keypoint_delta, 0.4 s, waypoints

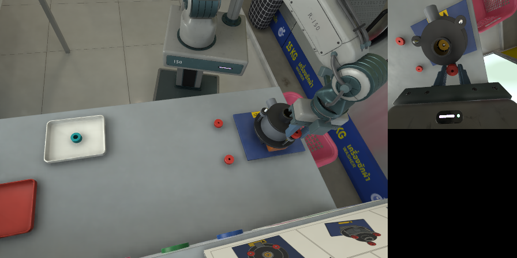R 332 508 269, 0 100 0, 100 0 -7, 27. Camera 1463, 10 88 46, 99 -11 0

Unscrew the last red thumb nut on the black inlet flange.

R499499501531500485473500511
